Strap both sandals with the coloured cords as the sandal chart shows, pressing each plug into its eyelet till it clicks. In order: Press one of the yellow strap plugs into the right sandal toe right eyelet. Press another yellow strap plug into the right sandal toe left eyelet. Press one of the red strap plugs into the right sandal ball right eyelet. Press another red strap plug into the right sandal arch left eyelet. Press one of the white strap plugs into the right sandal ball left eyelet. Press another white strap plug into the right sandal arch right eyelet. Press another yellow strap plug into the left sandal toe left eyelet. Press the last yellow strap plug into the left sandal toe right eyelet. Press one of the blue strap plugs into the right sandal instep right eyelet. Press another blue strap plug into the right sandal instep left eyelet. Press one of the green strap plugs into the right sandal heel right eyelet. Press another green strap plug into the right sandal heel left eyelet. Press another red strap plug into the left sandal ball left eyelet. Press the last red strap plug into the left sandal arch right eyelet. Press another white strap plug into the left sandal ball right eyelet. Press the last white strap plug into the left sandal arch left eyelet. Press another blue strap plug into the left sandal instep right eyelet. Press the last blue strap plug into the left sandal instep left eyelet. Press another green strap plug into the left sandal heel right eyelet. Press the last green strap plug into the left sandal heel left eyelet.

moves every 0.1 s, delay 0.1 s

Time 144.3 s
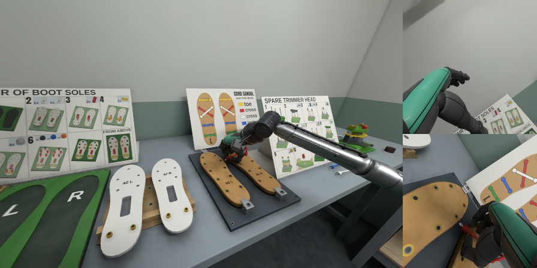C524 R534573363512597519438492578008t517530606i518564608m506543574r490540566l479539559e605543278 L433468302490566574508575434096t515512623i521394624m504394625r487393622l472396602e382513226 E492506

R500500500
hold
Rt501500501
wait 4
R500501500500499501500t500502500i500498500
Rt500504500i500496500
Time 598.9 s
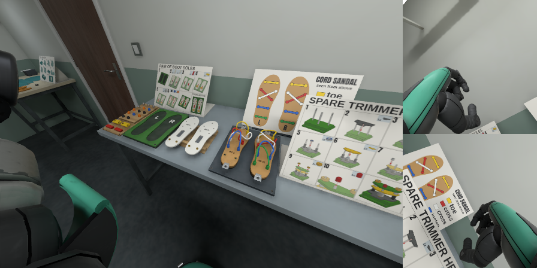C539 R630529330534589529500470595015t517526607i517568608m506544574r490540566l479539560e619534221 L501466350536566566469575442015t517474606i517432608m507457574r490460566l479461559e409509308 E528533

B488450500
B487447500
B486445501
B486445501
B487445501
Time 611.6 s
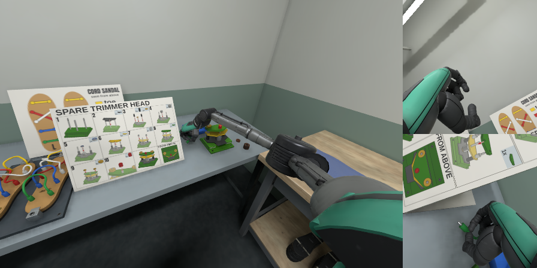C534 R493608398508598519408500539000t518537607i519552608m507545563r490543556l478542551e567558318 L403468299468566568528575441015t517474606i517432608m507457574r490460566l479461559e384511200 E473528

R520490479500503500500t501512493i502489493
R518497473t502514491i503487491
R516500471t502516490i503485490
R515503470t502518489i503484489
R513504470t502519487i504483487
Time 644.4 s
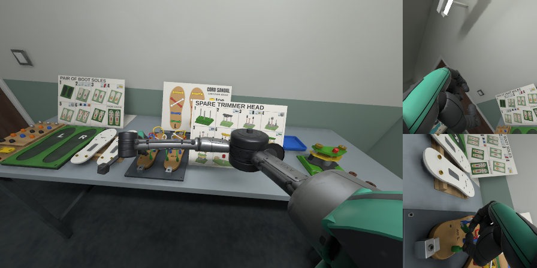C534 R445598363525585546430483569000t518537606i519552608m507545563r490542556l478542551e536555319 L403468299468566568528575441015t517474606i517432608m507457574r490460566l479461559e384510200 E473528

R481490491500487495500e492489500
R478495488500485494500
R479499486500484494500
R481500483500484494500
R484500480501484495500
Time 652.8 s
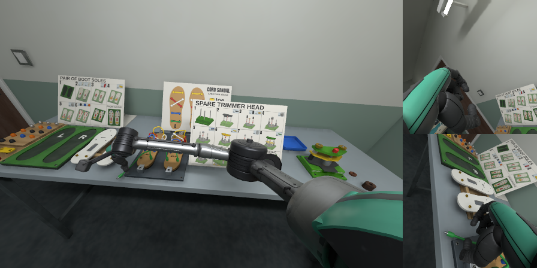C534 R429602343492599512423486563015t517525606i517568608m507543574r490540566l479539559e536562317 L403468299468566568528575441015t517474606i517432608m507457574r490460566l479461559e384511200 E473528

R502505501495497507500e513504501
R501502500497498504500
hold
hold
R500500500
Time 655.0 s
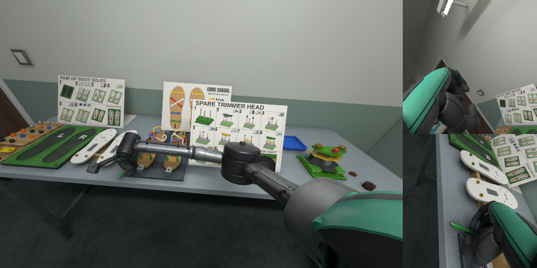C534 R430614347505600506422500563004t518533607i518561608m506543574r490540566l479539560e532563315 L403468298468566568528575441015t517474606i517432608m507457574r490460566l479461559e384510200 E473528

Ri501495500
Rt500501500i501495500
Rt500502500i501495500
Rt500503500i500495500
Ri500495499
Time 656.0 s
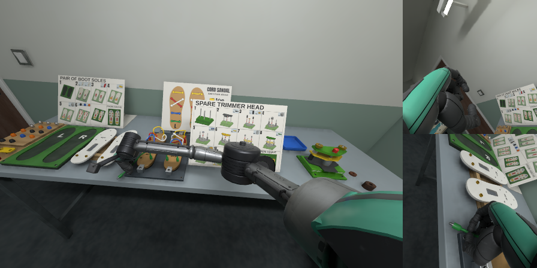C534 R430614347505600506422500563000t518537607i520552608m506543574r490540566l479539559e532563315 L403468298468566568528575441015t517474606i517432608m507457574r490460566l479461559e384510200 E473528

Rm500500497r500500497
R500497500m500500497r500500497l501501498
R501495499m500500497l501500498
R503493498m500500497r500500497l500500498
R504493497m500500497l500500498
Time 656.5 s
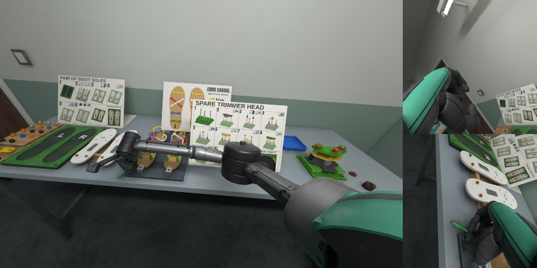C534 R430613347505600506422500563000t518538607i519552608m507543569r490540561l479540556e532563315 L403468298468566568528575441015t517474606i517432608m507457574r490460566l479461559e384510200 E473528

R503494497m500500497r500501497l500500498
R501497498m500500497l500501498
Rr500501498l500501498
Rm500501498
Rr499501499l500501498
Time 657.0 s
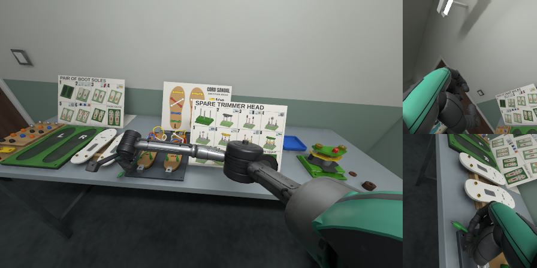C534 R432611346505600506422500563000t518538607i519552608m507544564r490541558l479541553e534563316 L403468298468566568528575441015t517474606i517432608m507457574r490460566l479461559e384510200 E473528

Rm500501499
R501496501r499501499
R502493502r500501499
R504492505r500502499
R507495507
R508498508
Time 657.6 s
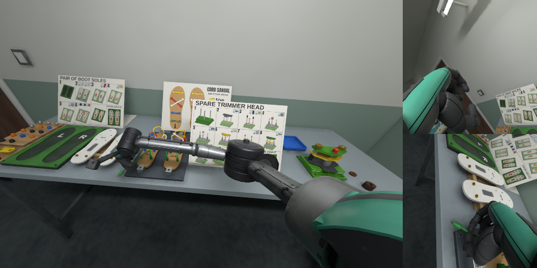C534 R432609347505600506422500563000t518538607i519552608m507545563r490543556l478542551e534562316 L403468298468566568528575441015t517474606i517432608m507457574r490460566l479461559e384510200 E473528

R507501507
R504503504
R502504502
R500503500
hold
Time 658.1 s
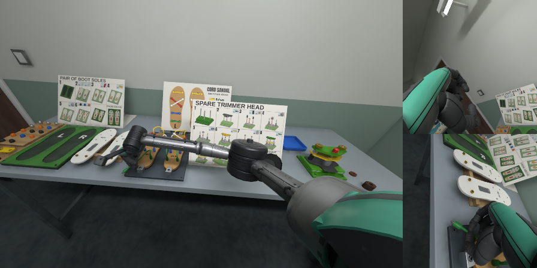C534 R435610350505600506422500563000t518538607i519552608m507545563r490543556l478542551e536562317 L403468298468566568528575441015t517474606i517432608m507457574r490460566l479461559e384510200 E473528

Rt502518489i503484489
Rt501513492i502488492m500501499
Rt501510495i502491495r500500499
Rt501509495
Rt501506496i501496496m500499503r500499502l500499501
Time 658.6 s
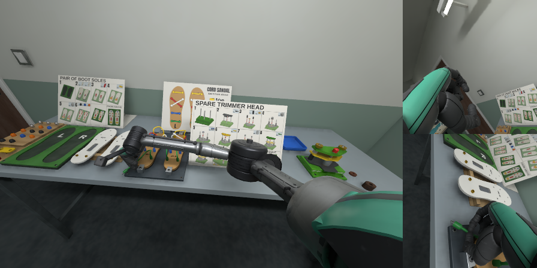C534 R435610350505600506422500563000t518538607i519552608m507545562r490543556l478542551e536562317 L403468298468566568528575441015t517474606i517432608m507457574r490460566l479461559e384510200 E473528

Rt500499498i500504498m500496506r500498505l501499503
Rt500494500i499509499m500499508r500499507l501497507
Rt500493501i499509500m500500509r500499505l501498507
Rt500492502i499508500
Rt500493501i500503500m500499503r500500502l500500503
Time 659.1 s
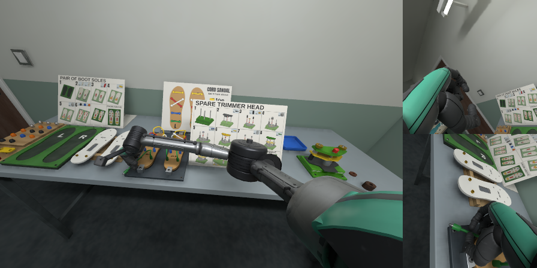C534 R435610350505600506422500563000t518536606i518560607m507543570r490542562l479539557e536562317 L403468298468566568528575441015t517474606i517432608m507457574r490460566l479461559e384510200 E473528

Rt500493501m500500502r500500502
Rt499489501i499503500r500500502
Rt499485501i499505500
Rt499484502r500499501
Rt499489501r500499501
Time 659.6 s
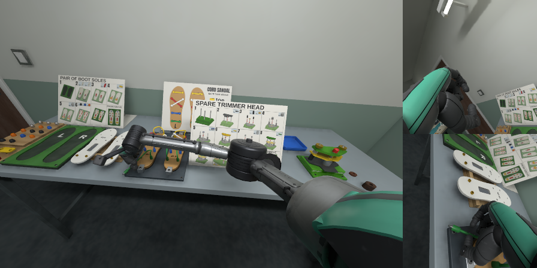C534 R435610350505600505422500563012t518528606i517566607m507544574r490541565l479539559e536562317 L403468299468566568528575441015t517474606i517432608m507457574r490460566l479461559e385510200 E473528

R502501501t498494500
R502497501
R502492500t498498499e502494502
R500491499501503499500t499500500e498493502
R497492496503507498500t501505500e492494500
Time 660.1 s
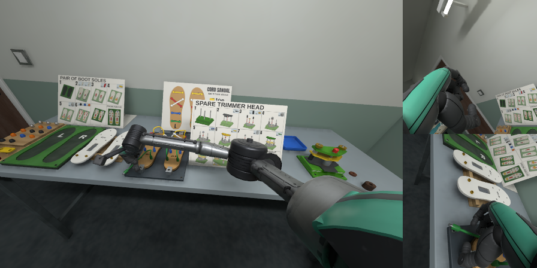C534 R435608350505600506422500563022t517518606i517568607m507544575r490540566l479539560e536561317 L403468299468566568528575441015t517474606i517432608m507457574r490460566l479461559e385510200 E473528

R495493494504510496500t501506500
R494490495505511496500t500506500
R496493495504509496500
R497495496503507497500
hold
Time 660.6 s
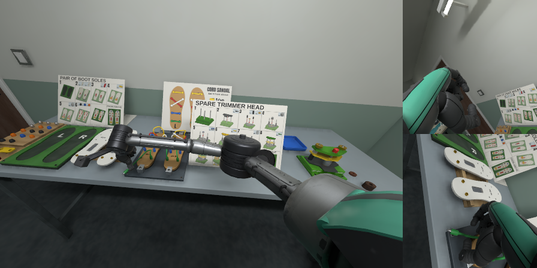C534 R433604348512599510433500574016t517525606i517568607m507544575r490540566l479539560e530558316 L403468298468566568528575441015t517474606i517432608m507457574r490460566l479461559e385510200 E473528

hold
hold
hold
R501500500499497501500t500501500i500497500
R501501501499493501500t500503500i500495500
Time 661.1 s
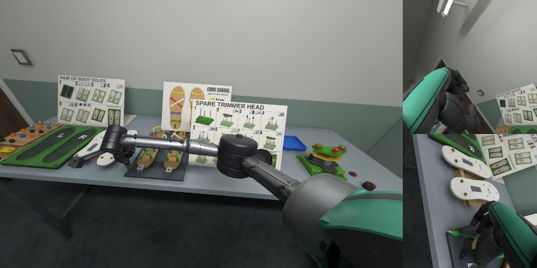C534 R433604347513598511435500576015t517526606i517568607m507544575r490540566l479539560e528558316 L403468298468566568528575441015t517474606i517432608m507457574r490460566l479461559e384510200 E473528

R501503501498489502500
R501504501498486503500t500503500i500497500
R501508500497486503500t500503500
R500511499498488502500t501500500i500498500m500500499
R499514498498492501500t501503499i501495498m500500497r500500498l500501498
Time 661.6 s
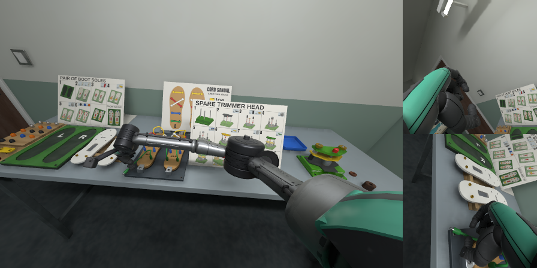C534 R433607347508599510421500561008t517530606i518563608m507544575r490540566l479539560e534560317 L403468298468566568528575441015t517474606i517432608m507457574r490460566l479461559e384510200 E473528

R498513497t500499500i500499500m499500500r500500501l501500500
R499510498t500501500i500502500r500500501
R500506499t500500501l500500501
R501504501
R501504501
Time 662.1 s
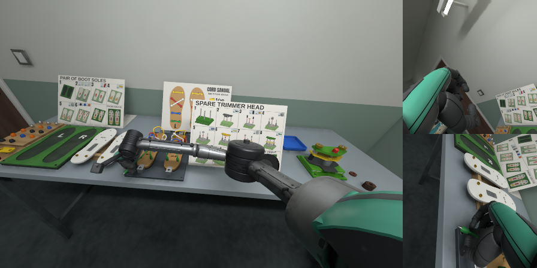C534 R433612347506599509418500557008t518531606i518563607m506544574r490540566l479539559e535562316 L403468298468566568528575441015t517474606i517432608m507457574r490460566l479461559e384510200 E473528

hold
hold
Rt500503500i500498501
Rt500505500i500496501
Ri500495500
Ri501494500
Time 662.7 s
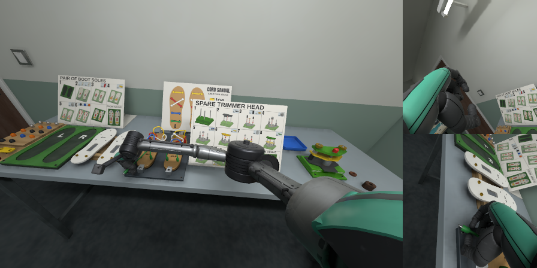C534 R433613347506599509418500557005t518533607i518562608m506544574r490540566l478539559e535563316 L403468298468566568528575441015t517474606i517432608m507457574r490460566l479461559e384510200 E473528

Ri501494500
Rt500501500i501495500
Rt500502499i501494499
Rt500501498i500496497
Rt501507496i501491495m501500497r500500497l501500498
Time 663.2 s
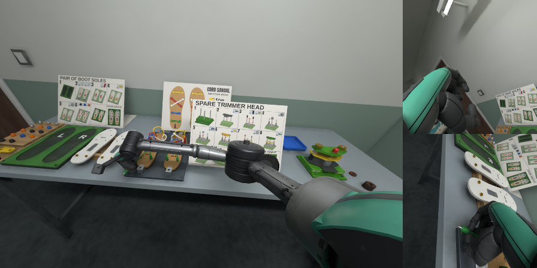C534 R433613347506599509418500557000t518536607i519555609m506544574r490540566l478539559e535563316 L403468298468566568528575441015t517474606i517432608m507457574r490460566l479461559e384510200 E473528

Rt501509495i502491494
R500499500i502491495m500500497r500500497l501500497
R500497500m500500497r500500497
R501494500i498493496m500500497r500500497l501500497
R503491498m500500497r500500497
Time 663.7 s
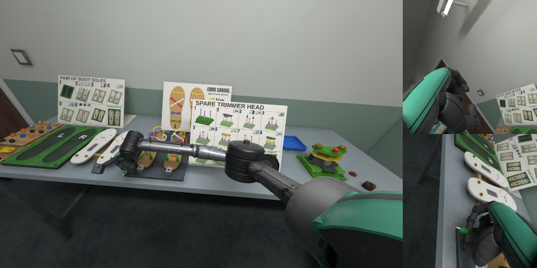C534 R433612347506599509418500557000t519537606i523553608m506544570r490540562l479539556e535562316 L403468298468566568528575441015t517474606i517432608m507457574r490460566l479461559e384510200 E473528

R505491497m500500497r500500497l500500498
R503493497i500492495m500500497l500500498
Rm500500497r500501497l500500498
R500499500m500500497l500501498
hold
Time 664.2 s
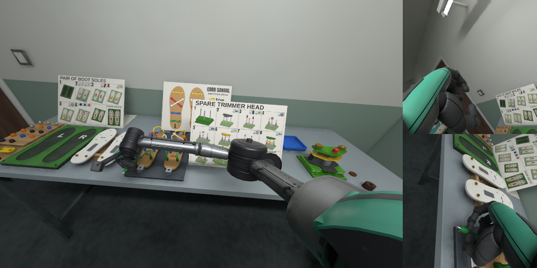C534 R434609346506599509418500557000t519537606i523553608m506544566r490540559l479539553e536562317 L403468298468566568528575441015t517474606i517432608m507457574r490460566l479461559e384510200 E473528

Rm500501498r499501499
Ri497492496l500501499
Rm500501499r499501499
Rr500501499l500501499
Rt501509496i502492495r500502499
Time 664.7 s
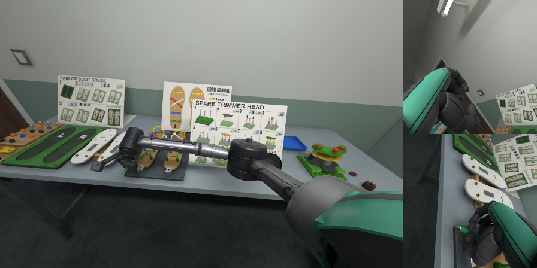C534 R434609346506599509418500557000t518537606i519552608m506545563r490542557l478541551e536562317 L403468298468566568528575441015t517474606i517432608m507457574r490460566l479461559e384510200 E473528

R500498500
R500487500501500500500e500491503
R500474501502500499500
R502469505507499496500t500510495i499491494
R503474507512499493500
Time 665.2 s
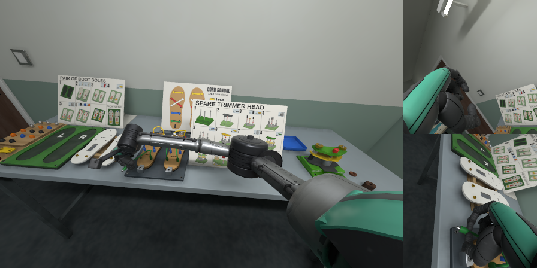C534 R434604346507599510418500557000t519537606i522552608m506545563r490543556l478542551e536559318 L403468299468566568528575441015t517474606i517432608m507457574r490460566l479461559e384510200 E473528

R503483509516499491500
R503491510516499490500t501509496
R504494511516499490500i502491495
R504495511517499490500
R504496511517498490500
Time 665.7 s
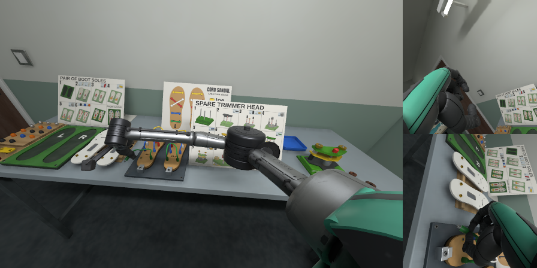C534 R436596352521591535417498555000t518537606i519552608m506545563r490543556l478542551e532553318 L403468299468566568528575441015t517474606i517432608m507457574r490460566l479461559e384511200 E473528

R504496510517498490500
R504496510517499490500
R504496511517499490500e492493498
R504496511516499490500e493493498
R505496511516499491500e493493499
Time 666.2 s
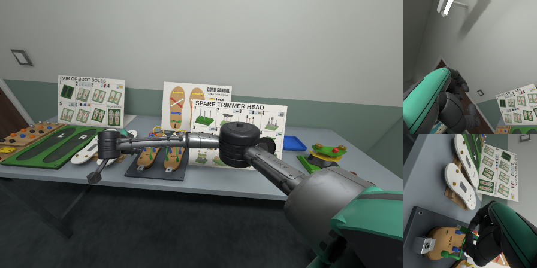C534 R439593360536569563415498552000t518537606i519552608m506545563r490543556l478542551e527549317 L403468299468566568528575441015t517474606i517432608m507457574r490460566l479461559e384511200 E473528

R505497511515499491500
R504498510514498492500
R503497508512499493500
R503498505509499495500
hold
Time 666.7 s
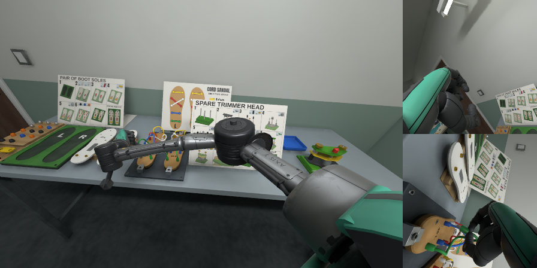C534 R441590365543548577413497550000t518537606i519552608m506545563r490543556l478542551e525547317 L403468298468566568528575441015t517474606i517432608m507457574r490460566l479461559e384510200 E473528

hold
R500500500
hold
R500501500
R500505500501500499500
R500511500
R500517500501500499500
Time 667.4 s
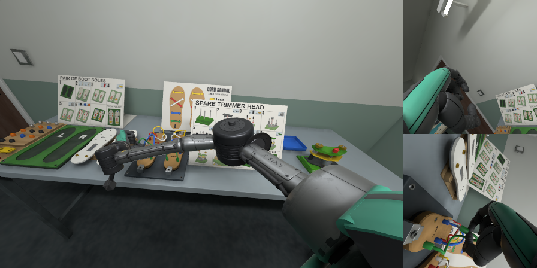C534 R442591366543544579413497549000t518537606i519552608m506545563r490543556l478542551e525548317 L403468298468566568528575441015t517474606i517432608m507457574r490460566l479461559e384510200 E473528

R500520501502500499500
R500518501
R500513500501500499500
R500508500
R500506499
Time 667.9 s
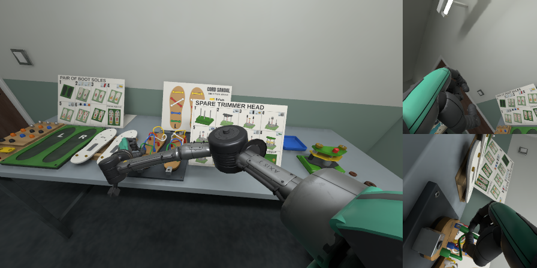C534 R442599366544541580413498549000t518537606i519552608m506545563r490543556l478542551e523552315 L403468298468566568528575441015t517474606i517432608m507457574r490460566l479461559e384510200 E473528

R500503499
R500502498
R500502497t501510495i502490494
R500502497t501512494i502489493
R499503497t502514492i503487491
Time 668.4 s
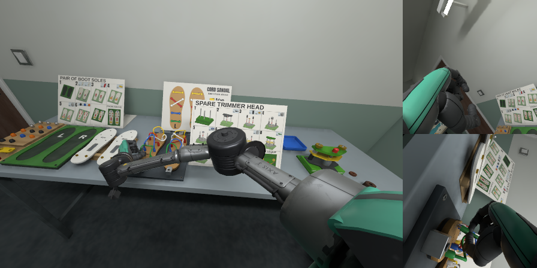C534 R441601365544541580413498549000t518537606i519552608m506545563r490543556l478542551e522553315 L403468298468566568528575441015t517474606i517432608m507457574r490460566l479461559e384510201 E473528

R499503497t502515491i503485490
R498503497t502517490i503484489
R498502497t502518488i504483487
hold
hold
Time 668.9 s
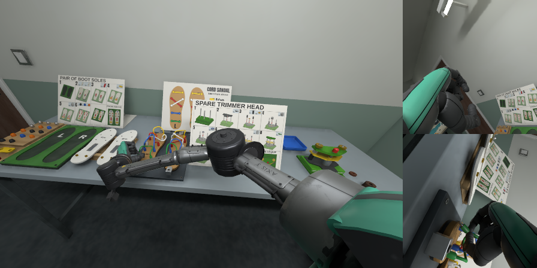C534 R441602364544541580413498549000t518538606i519552608m506545563r490543556l478542551e521554314 L403468298468566568528575441015t517474606i517432608m507457574r490460566l479461559e384510200 E473528

Rt502516490i503484489
Rt501512494i502488493r500500499
Rt501508496i502491495m500501499
hold
hold
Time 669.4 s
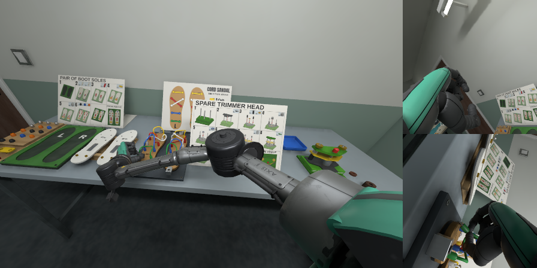C534 R441602364544541580413498549000t518538606i519552608m506545562r490543555l478542551e521554314 L403468298468566568528575441015t517474606i517432608m507457574r490460566l479461559e384510200 E473528

Rt501509495m500500501
hold
hold
R500497499
R500494499
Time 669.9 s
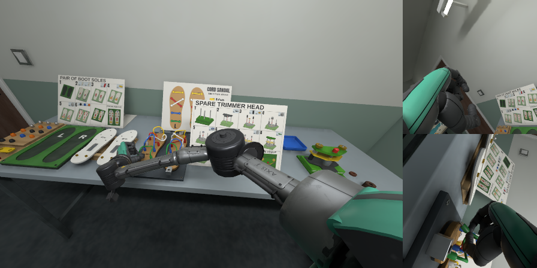C534 R441602364544541580413498549000t518537606i519552608m506546563r490543555l478542551e521554314 L403468298468566568528575441015t517474606i517432608m507457574r490460566l479461559e384510200 E473528

R500491500
R499491500e499492501
R499491500
R499492500
R500495500
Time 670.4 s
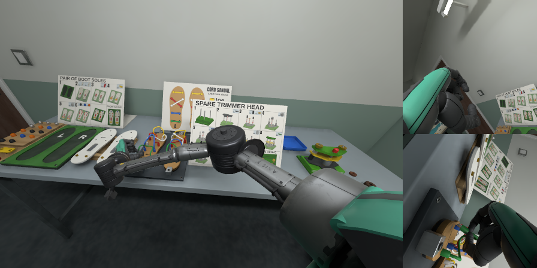C534 R440598363544541580413498549000t518537606i519552608m506546563r490543555l478542551e521551315 L403468299468566568528575441015t517474606i517432608m507457574r490460566l479461559e384511200 E473528

R500497500
hold
hold
R501501501500500498500
R502503501500500496500
R502505501500500494500
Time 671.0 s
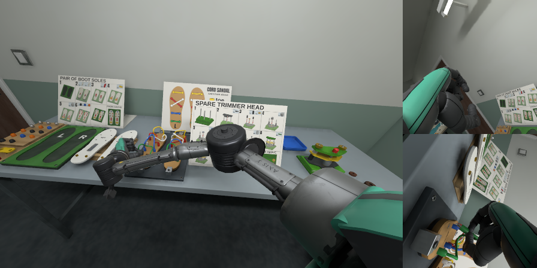C534 R440597364545540580413499549000t518537606i519552608m506546563r490543555l478542551e521551315 L403468299468566568528575441015t517474606i517432608m507457574r490460566l479461559e384511200 E473528

R502505501500500493500
R502504502499500494500
R502503501499500495500
hold
hold
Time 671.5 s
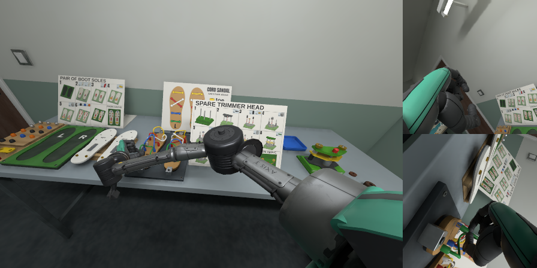C534 R442599364549536579413509549000t518537606i519552608m506546563r490543555l478542551e520551314 L403468299468566568528575441015t517474606i517432608m507457574r490460566l479461559e384511200 E473528

hold
R501500501
R501501502
R501502502
R501503501
R500504500
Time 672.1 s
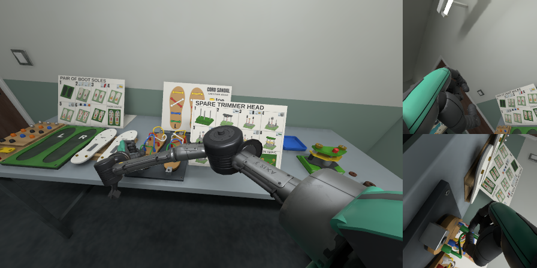C534 R442600365549536579414509549000t518537606i519552608m506546563r490543555l478542551e520552314 L403468299468566568528575441015t517474606i517432608m507457574r490460566l479461559e384511200 E473528

R500504499
R499503498
hold
R499502499t501511494i502489493r500500501
Rt502513493i503487492
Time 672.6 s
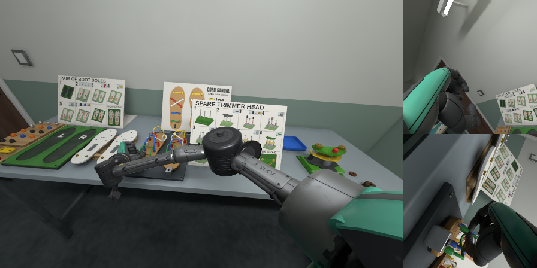C534 R442601365549536579414509549000t518537606i519552608m506546563r490543555l478542551e519553313 L403468299468566568528575441015t517474606i517432608m507457574r490460566l479461559e384511200 E473528

R500502499t502515491i503486490
Rt502516490i503484489
Rt502519488i504482487
R499503499
R498505499
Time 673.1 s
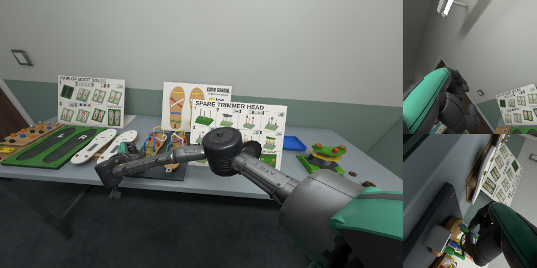C534 R442602365549536579414509549000t518537606i519552608m506546563r490543556l478542551e519553313 L403468299468566568528575441015t517474606i517432608m507457574r490460566l479461559e384511200 E473528

R497507498
R497508498t503519488
R498510498
R498511498
R498512498
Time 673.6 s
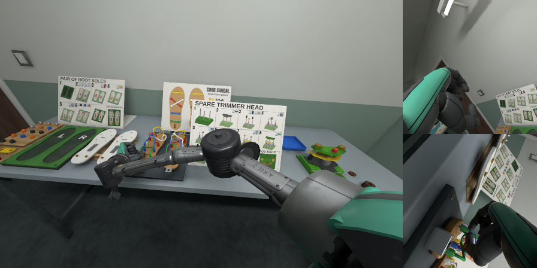C534 R441602365549535580414509550000t517538606i519552608m506546563r490543556l478542551e518554313 L403468298468566568528575441015t517474606i517432608m507457574r490460566l479461559e384511201 E473528

R499512498
R499512498
hold
hold
R499510497
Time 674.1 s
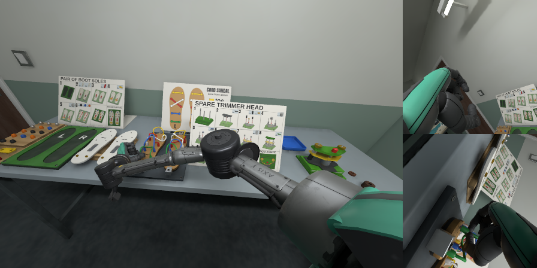C534 R441603365549535580414508550000t517538606i519552608m506546563r490543556l478542551e518554313 L403468298468566568528575441015t517474606i517432608m507457574r490460566l479461559e384511201 E473528

R499508496
R499506497
R499507497
R499508497
R499509497
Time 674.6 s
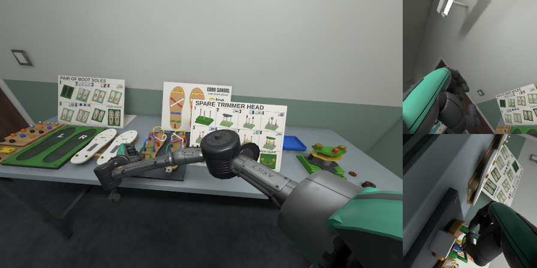C534 R441603364549536579414509550000t517538606i519552608m506546563r490543556l478542551e518554313 L403468298468566568528575441015t517474606i517432608m507457574r490460566l479461559e384511201 E473528

R499510497
hold
R500511497
hold
hold
R499505498
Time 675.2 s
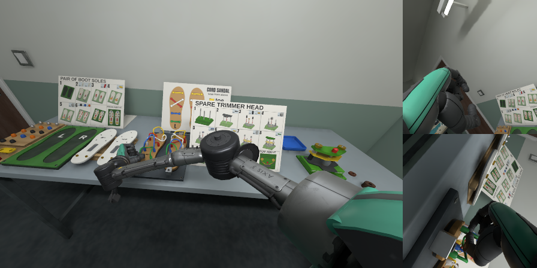C534 R441603365549535580414508550000t517538607i519552608m506546563r490543556l478542551e518554313 L403468298468566568528575441015t517474606i517432608m507457574r490460566l479461559e384511201 E473528

R499500499
R499500500t502513492i503488491m500500502r500499502l500499501
Rt501503497i500500497m500498507r500496504l501498505
Rt500495501i499509499m500499507r500498508l501497506
Rt501494501i499510499m500499509r500499507l501499507
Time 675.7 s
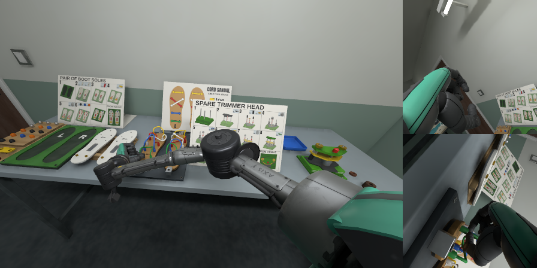C534 R441603364549536579414509549000t517538606i519552608m507545565r490541558l478540552e518554312 L403468298468566568528575441015t517474606i517432608m507457574r490460566l479461559e384510200 E473528

Rt501493502i499510500r500500505
Rt500496500i499504501m500499504
Rt500499499r500500501l500500501
R500499499t500497499i500502500r500500501
R499497497t499495500i499505500
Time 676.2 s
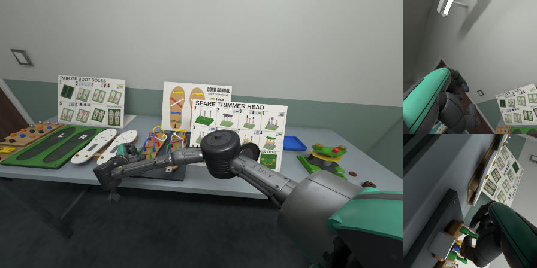C534 R441603364549536579413509549008t518531607i518563608m507543574r490540566l479539559e518554312 L403468298468566568528575441015t517474606i517432608m507457574r490460566l479461559e384510200 E473528

R497495495t499495500
R496490493
R496485492e497490501
R498477495499500501500
R502470499498500502500
